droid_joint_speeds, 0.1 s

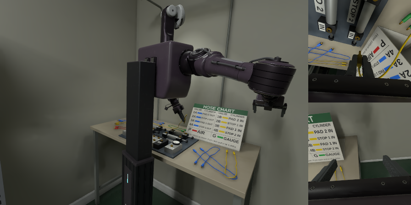R joints 127 110 -128 124 -49 -10 85, 478 -379 1170, 68 18 -71, 26 -97 0, 110. L joints 75 70 -111 123 -29 -13 67, 396 153 1005, 27 -46 -85, 87 50 1, 11. Torso joints 910. Base. Camera -515 -684 1339, 58 80 -16, 81 -58 4

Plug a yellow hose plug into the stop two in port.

[0.00, 0.01, 0.01, 0.01, -0.01, 0.00, 0.00, 0.00, -0.38, -0.23, -0.09, -0.26, 0.60, -0.06, -0.27, 1.00, 0.000, 0.000, 0.000, 0.00]
